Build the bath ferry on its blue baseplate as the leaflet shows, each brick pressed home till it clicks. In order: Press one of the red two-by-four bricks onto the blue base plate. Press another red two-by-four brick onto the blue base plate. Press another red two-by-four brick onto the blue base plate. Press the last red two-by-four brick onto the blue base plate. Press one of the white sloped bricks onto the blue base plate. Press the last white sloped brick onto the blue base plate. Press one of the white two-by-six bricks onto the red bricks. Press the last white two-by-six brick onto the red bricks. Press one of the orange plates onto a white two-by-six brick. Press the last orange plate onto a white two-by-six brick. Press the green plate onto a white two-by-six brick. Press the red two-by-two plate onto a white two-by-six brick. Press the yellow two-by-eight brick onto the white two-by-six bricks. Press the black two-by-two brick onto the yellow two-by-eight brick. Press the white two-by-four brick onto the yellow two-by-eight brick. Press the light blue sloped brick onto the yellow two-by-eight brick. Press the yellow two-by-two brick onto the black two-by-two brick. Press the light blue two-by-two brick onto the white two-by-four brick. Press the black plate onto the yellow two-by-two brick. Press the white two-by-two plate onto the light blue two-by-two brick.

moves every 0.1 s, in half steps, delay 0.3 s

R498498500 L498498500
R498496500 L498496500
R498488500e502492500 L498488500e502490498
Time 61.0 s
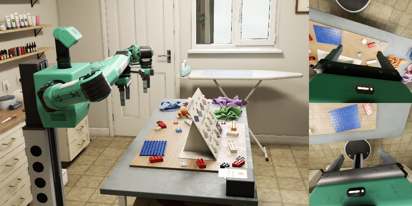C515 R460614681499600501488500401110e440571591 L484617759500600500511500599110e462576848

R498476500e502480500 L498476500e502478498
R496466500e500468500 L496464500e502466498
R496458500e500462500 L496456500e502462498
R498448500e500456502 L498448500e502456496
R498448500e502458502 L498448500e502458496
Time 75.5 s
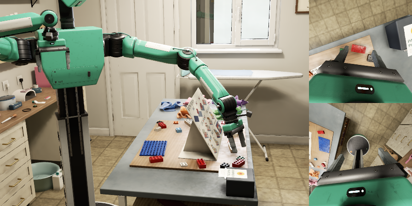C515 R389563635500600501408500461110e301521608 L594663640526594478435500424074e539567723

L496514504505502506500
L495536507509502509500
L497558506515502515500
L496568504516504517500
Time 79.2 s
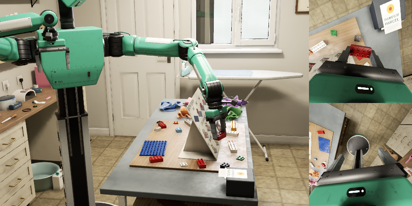C515 R389563635500600501408500462110e301521608 L567643634513598488433500426062e541555725

L371518515500498500500e497500484
L374526525500496500500
L379534539500490502500
L386540550500484502500
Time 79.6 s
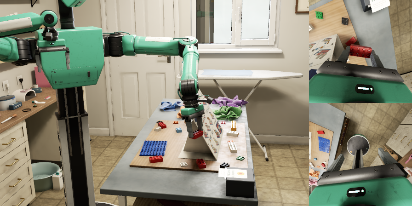C515 R389563635500600501408500462110e301521608 L539641632513598488433500425062e541553725

L397546565500478500500
L411548580500476500500
L430550597500474502500e499526516
L447548609500472502500
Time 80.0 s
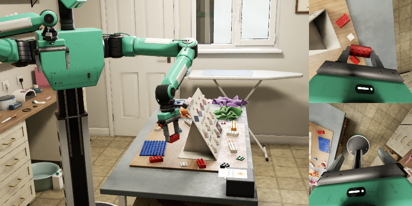C515 R389563635500600501408500462110e301521608 L514648639514598489439500421062e540555723

L468544617500472500500
L483542622502472500500
L497536625502472500500e508514574
L505534626500474500500e507504584
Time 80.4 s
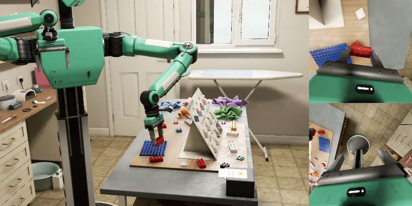C515 R389563635500600501408501462110e301520608 L498658658516598492455499411062e541561727

L511532624500476500500e504502590
L517528619500478500500e500496592
L517522603500482500500e497490579
L517516581500488500500
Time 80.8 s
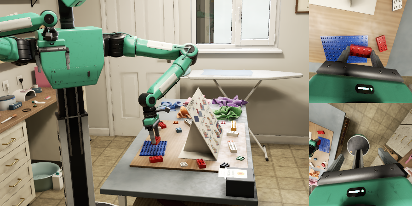C515 R389563635500600501408500462110e301521608 L497667685517598495474500404062e543565744

L511518551502492500500
L504522524
L501516508
L498508502500500500500
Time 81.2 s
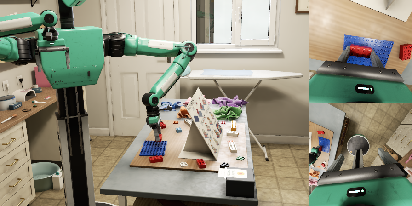C515 R389563635500600501408500462110e301521608 L501672706517598497487500401062e542563761

hold
hold
hold
hold
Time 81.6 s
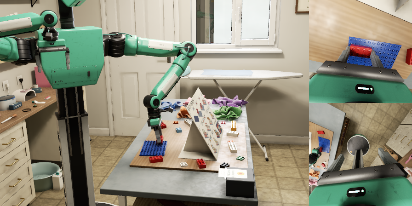C515 R389563635500600501408500462110e301521608 L502676710518598498488500401062e542564762

hold
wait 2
L500502500
hold
L500500500
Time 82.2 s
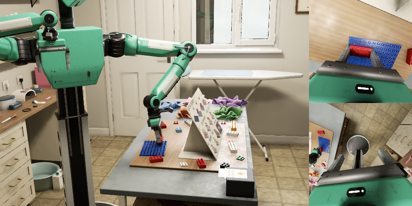C515 R389563635500600501408500462110e301521608 L502676710517598498488500401062e542564762

hold
hold
L498500500
L500502498
L500506496
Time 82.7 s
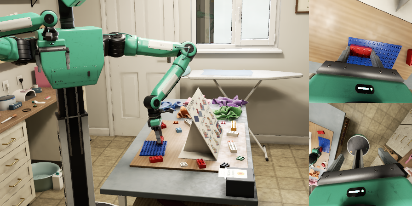C515 R389563635500600501408500462110e301521608 L502677709517598498488500401062e542564762

L500508498500498498500
L498508500
L498506500
hold
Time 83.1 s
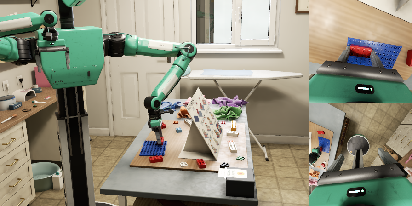C515 R389563635500600501408500462110e301521608 L502678709518598498489500401062e542564761

L498502500
hold
hold
hold
L500498500500500500500
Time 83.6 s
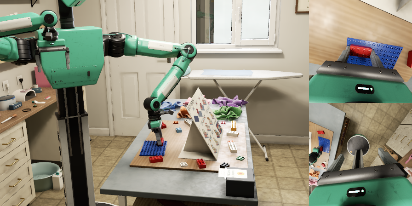C515 R389563635500600501408500462110e301521608 L502679709518598498489500401062e542565760

hold
L500498500
L500498500
L500500498
L500502498
L500512500498500500500
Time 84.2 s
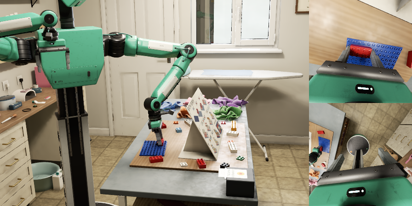C515 R389563635500600501408500462110e301521608 L503679708518598498489500401062e542565760

L498522500
L498526500
hold
L498512502
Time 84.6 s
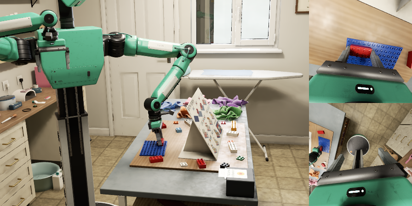C515 R389563635500600501408500462110e301521608 L503679708518598498489500401062e542566760

L498500502
L498498502
hold
hold
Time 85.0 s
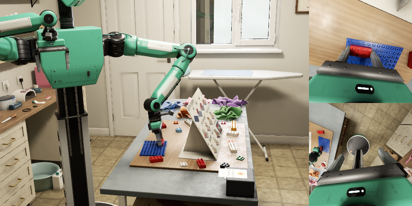C515 R389563635500600501408501462110e301521608 L503680708519598498489500401063e542566759

hold
hold
hold
L496498500500500500511
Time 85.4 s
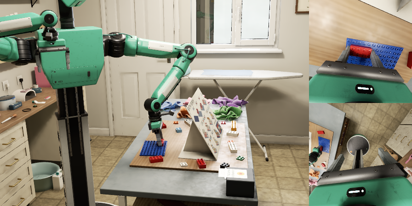C515 R389563635500600501408500462110e301521608 L503680708518598498489500401063e542566760

hold
hold
hold
L498492502
L498480502
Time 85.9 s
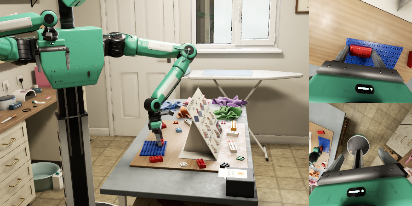C515 R389563635500600501408500462110e301521608 L503680708518598498489500401073e542566760

L498472502
L498474500
L495480492500504500500
L490484477502508502500e504496476
